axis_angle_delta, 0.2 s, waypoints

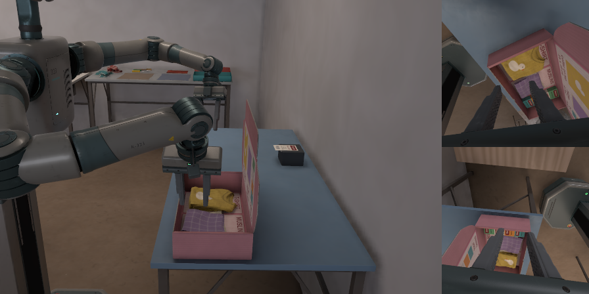R 578 -398 297, 1 41 -91, -100 5 2, 46. L 599 265 277, -5 -45 -89, 96 -27 8, 55. Base. Camera 620 -1260 752, 2 94 -34, 100 -1 3

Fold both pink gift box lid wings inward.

right position: 4.2 1.3 1.8; rotation: 0.90 -0.30 0.32 1.2; gripper: 4.9
left position: 2.8 5.2 2.5; rotation: -0.40 0.32 0.86 2.3; gripper: 5.2
base: 0.0 0.0 0.0
